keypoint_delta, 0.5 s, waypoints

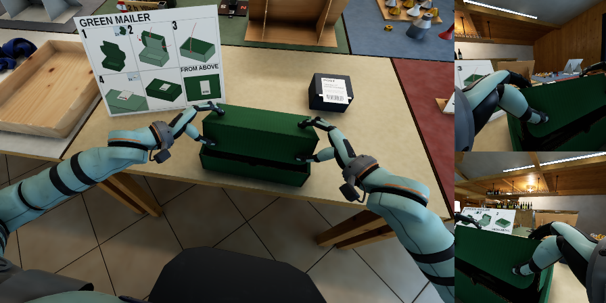R 160 398 274, -71 56 42, 15 -46 88, 63, tips 14 1 104, 18 77 105, 3 77 105. L -37 398 319, 82 57 7, -24 45 -86, 63, tips 14 -2 104, 17 -77 105, 3 -77 105. Base. Head 11 50. Camera 558, -2 85 53, 100 3 0

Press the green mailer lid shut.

R497538489504499519502492504t499501500i500500501m500500500 L498539489505497519501490505t497499500i500500500m500500499 B500500500
